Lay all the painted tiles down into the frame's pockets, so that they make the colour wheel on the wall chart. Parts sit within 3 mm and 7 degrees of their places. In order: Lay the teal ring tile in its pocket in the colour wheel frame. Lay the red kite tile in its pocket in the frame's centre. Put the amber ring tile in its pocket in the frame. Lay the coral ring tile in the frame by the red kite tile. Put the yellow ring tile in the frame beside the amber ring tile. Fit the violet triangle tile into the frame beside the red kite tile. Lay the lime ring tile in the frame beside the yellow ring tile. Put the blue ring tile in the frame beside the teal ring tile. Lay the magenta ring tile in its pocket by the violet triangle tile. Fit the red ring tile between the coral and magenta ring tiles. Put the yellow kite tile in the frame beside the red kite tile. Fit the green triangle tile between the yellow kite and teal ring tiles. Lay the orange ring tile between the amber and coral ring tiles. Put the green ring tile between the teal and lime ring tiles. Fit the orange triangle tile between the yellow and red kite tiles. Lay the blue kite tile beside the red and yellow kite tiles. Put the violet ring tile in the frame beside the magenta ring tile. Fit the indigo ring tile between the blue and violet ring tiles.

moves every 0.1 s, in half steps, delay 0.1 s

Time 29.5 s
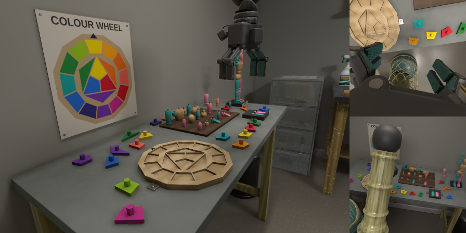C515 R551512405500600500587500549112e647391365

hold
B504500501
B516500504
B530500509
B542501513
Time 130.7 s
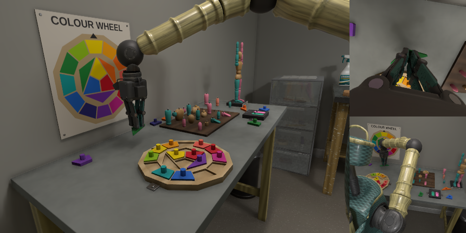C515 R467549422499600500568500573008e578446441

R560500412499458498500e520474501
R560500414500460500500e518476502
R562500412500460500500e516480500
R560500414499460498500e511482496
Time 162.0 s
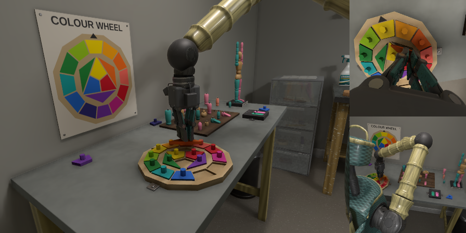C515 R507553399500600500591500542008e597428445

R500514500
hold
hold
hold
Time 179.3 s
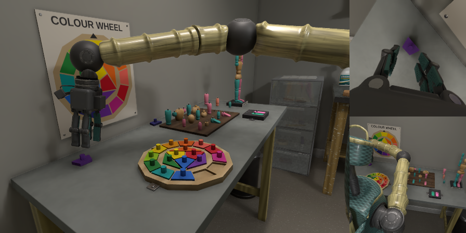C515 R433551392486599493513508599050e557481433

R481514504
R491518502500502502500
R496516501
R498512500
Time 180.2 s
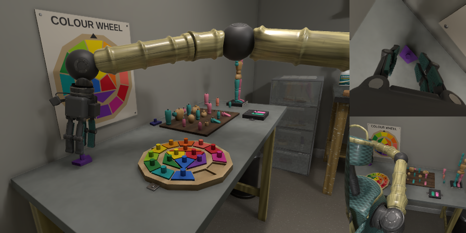C515 R429556392484599493513509599050e554485429

R502518499
R500524498
R500522500
R500516500
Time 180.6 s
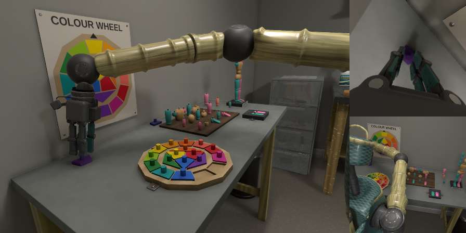C515 R429559392484599493512509599025e553487429

R502510500500500500475e503512505
hold
R500502500
hold
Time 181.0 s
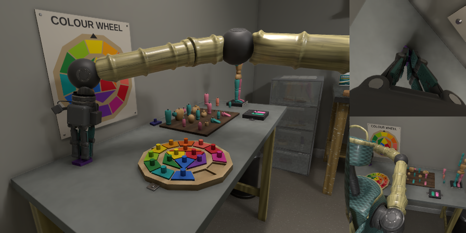C515 R429561392484599493512509599008e553489429

R500498500
R500486500
R502470499
R511456496502490500500
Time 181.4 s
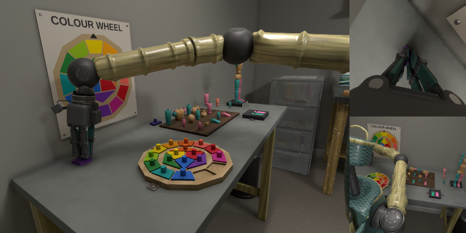C515 R429560392485599493512509599008e553488429

R522452495504478501500
R539458493506464499500e522474528
R554466490509452498500e527478535
R564480489509442498500e530480540
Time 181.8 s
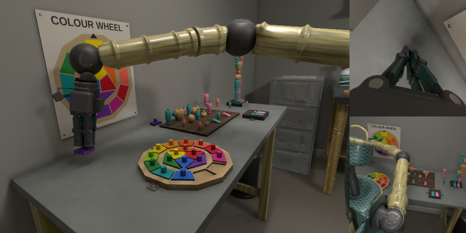C515 R434551391485599494496506600008e557481433

R570492484509434496500e533486541
R572500484509432496500e530490538
R571502486509432496500e532494538
R573500487509432496500e530496536
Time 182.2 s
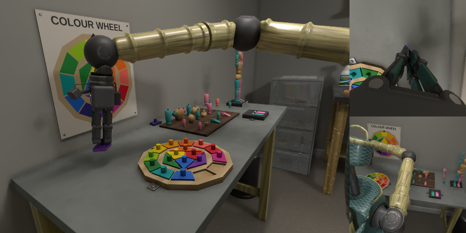C515 R449549388489599495451499587008e564477442

R574500485507432496500e529496534
R572500484505432495500e527498531
R572502484506432493500e526500529
R571502486506432493500e525502526
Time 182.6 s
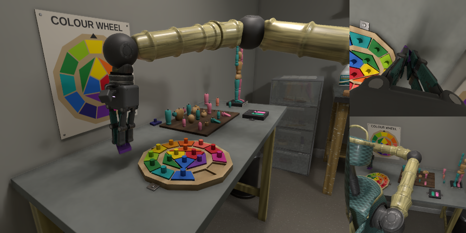C515 R465548385493600496414496551008e571476450

R571500486505430495500e526500527
R574500485503430495500e526502527
R574500485503432495500e525502524
R572502484504432493500e523508524
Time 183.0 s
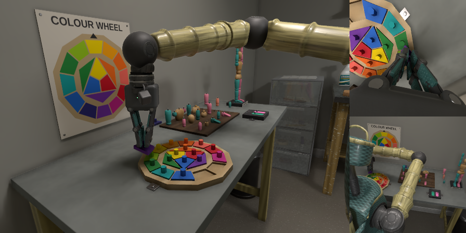C515 R481548382497600498400497500008e577476456

R572502484502432492500e520512521
R572500484500432492500e522508522
R571500486500432492500e520508519
R572502484500432492500e520510519
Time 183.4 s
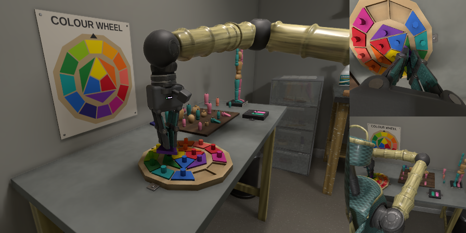C515 R499548378503600500417502445008e584478463

R572502484498432491500e520512519
R572500484498432493500e520512519
R572500484498432493500e517514516
R563502486498440491500e513512513
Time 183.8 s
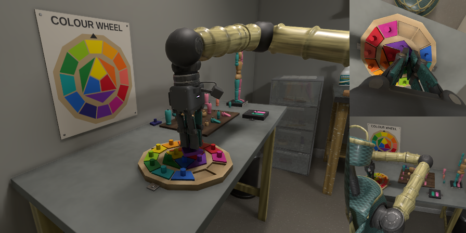C515 R513548375506600501450504414008e587479466

R552504490498450491500e510512511
R537508492498464493500
R526514494497476495500
R513520497499486498500
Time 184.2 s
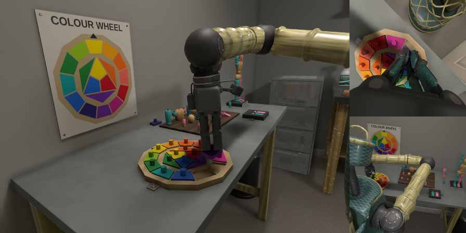C515 R525550373510599503488504401008e590482469

R507524498
R502520499e498516501
R500512500
R498506500
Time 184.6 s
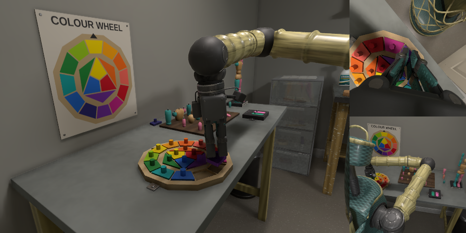C515 R527554372511599503493504400008e590485469

hold
R500500500
hold
R500500500
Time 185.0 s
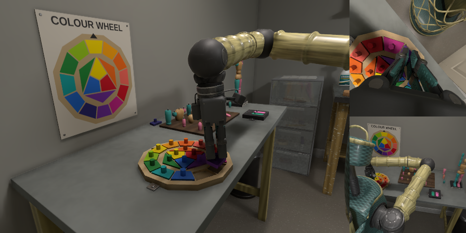C515 R526555372511599503492504400008e590485469

R500506498500498498500
R499514496503498497500
R499516496
R500514498
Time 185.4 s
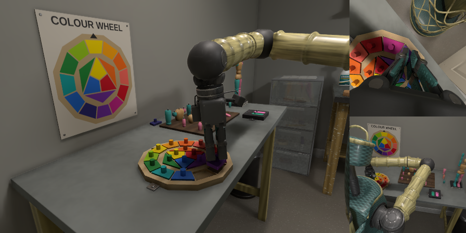C515 R526556372512599504493504400008e588486468

R502512499
R500512500
hold
hold
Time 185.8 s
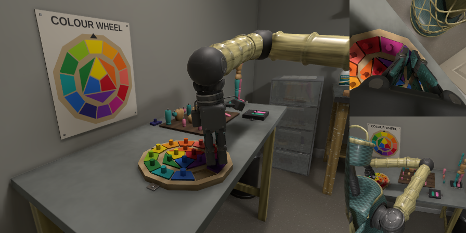C515 R526559372512599504493505400008e588486468

R500502500500500500514
hold
hold
hold
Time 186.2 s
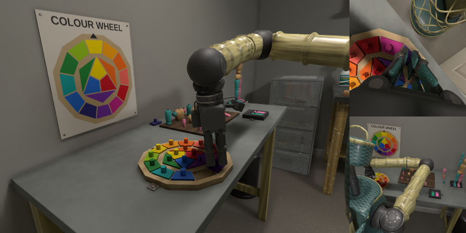C515 R526559372512599504493505400020e588486468

hold
R500484500500502500500e503498503
R500470502500504500500e504490501
R495462513502514500500e511478505
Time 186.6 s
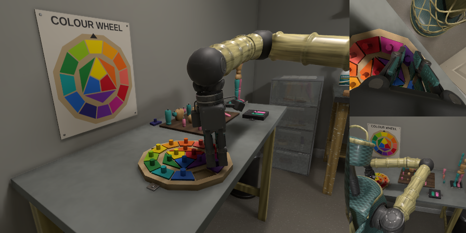C515 R526558372512599504493505400022e588486468

R488460526503526503528e517472506
R482470543505542503500e526474512
R476482556505554505500e531476516
R470488565507562506500e531478516
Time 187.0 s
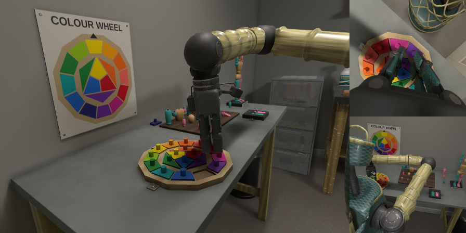C515 R524550378511599504473507404036e592481470

R469488569507568506500e533478516
R469488569506570508500e532480514
R469488569506570508500e528480511
R469488569507570506500e526480510
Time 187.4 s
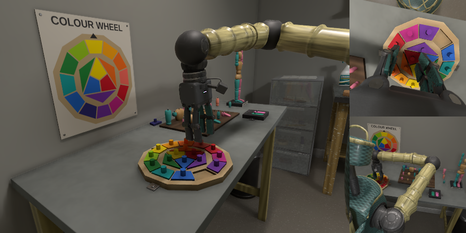C515 R517548393509600503429509430050e599476473

R469486571507570506500e523480508
R469486569506568508500e523482508
R471488569504568507500e523484508
R469488569504570507500e518484504
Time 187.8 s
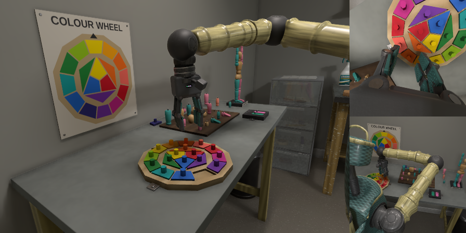C515 R510545410506600504402506483050e606472476

R469488569504570507500e516484504
R469488569504568507500e514486503
R469488569504568507500e510486500
R469488569502570507500e510488500
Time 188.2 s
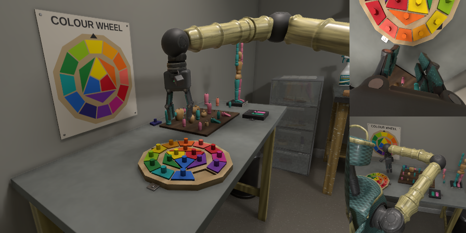C515 R504542424503600504405502530050e608469476

R469486569502570509500e508488500
R469486569502570509500e506490499
R471488569500570508500e502492499
R469490569501568506500e500494498
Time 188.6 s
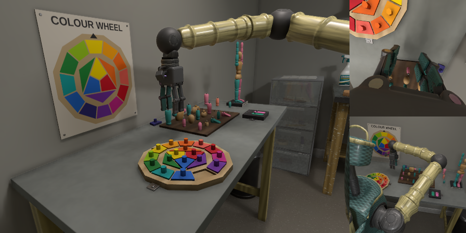C515 R497540439500600504434497575050e610467476

R469488569501568506500e497496497
R469492569500570508500e495492495
R469498569500570508500e493496494
R469498569498570508500e489502495
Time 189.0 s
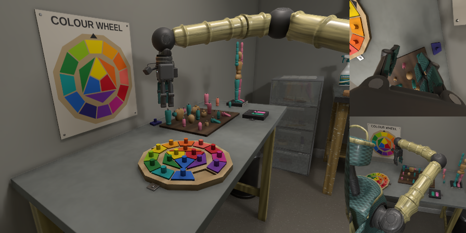C515 R489537457497600504489495599050e608466475

R469500569498570508500e487504495
R469504569498568508500e483506494
R470512565498564508500e481514495
R478538548499548506500
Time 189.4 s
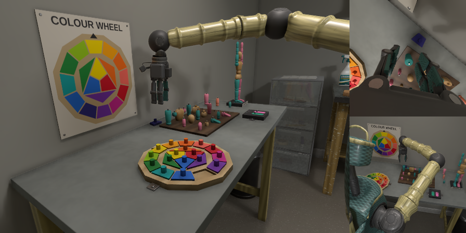C515 R483538471495600504536498593050e606467474

R488564526499528504500
R493564511501514502500
R497550505502508500500e495528505
R500536502
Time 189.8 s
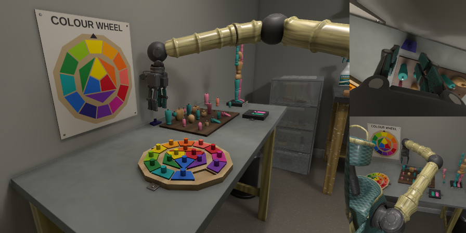C515 R480549478493600505559500581050e603472474

R500528502
R500518498
R500510498
R500504500
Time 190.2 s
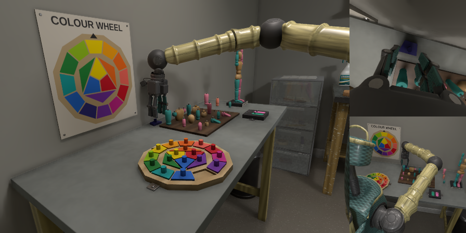C515 R479555479493600505560500580050e602476475

R500502500
hold
hold
R498510501500500500475
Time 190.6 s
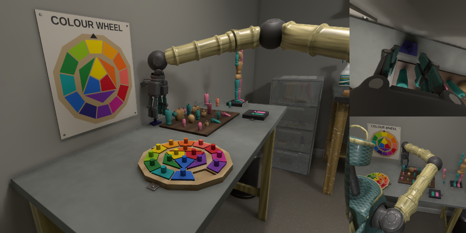C515 R479556479493600505560500580050e602476475

R497520503
R497524503500498500500
R498522501
R500516500
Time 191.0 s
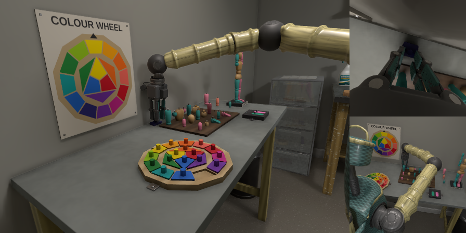C515 R479560479493600505559500581025e601478475

R500510500
hold
hold
R500498500500500500475
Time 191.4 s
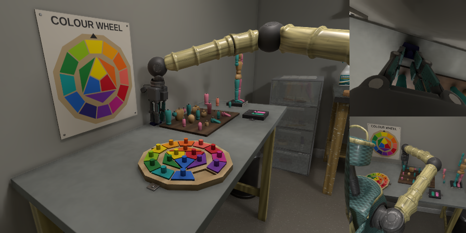C515 R479562479493600505559500581025e601479475

hold
hold
hold
R500498500
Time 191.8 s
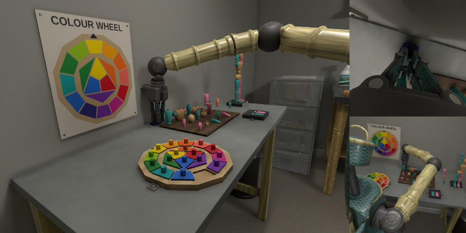C515 R479562479493600505559500581012e601479475

R500484500e501502502
R499468498
R500452492
R499438485
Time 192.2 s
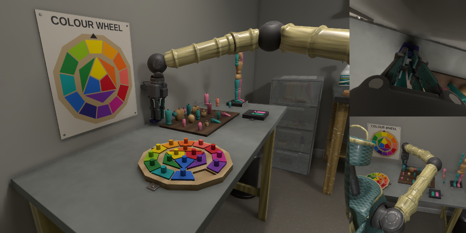C515 R479558479493600505559500580012e601478475

R501424480e506464493
R502422467
R504444439
R507474409e502470490
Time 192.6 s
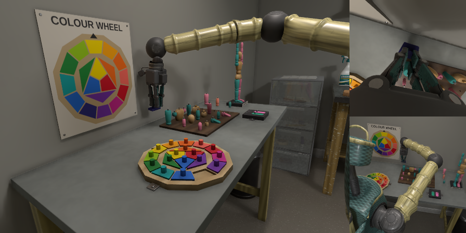C515 R479542473493600505559500580012e602470473

R511496394e502480492
R517506395498502500500e500480492
R523508396498506500500e500474490
R525508395498510500500e496476489
